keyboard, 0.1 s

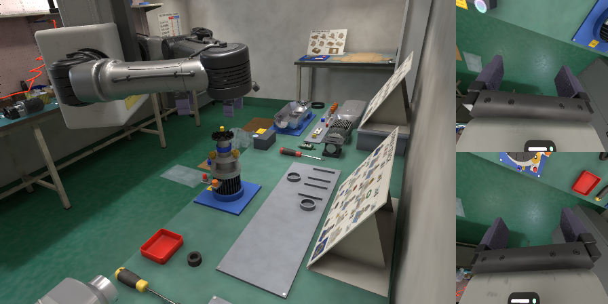R -160 284 916, 1 100 0, 0 0 -100, 94. L -9 405 1193, 0 100 0, -40 0 -92, 94. Base. Camera 637, -4 45 89, 100 8 0

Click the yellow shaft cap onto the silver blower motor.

esc
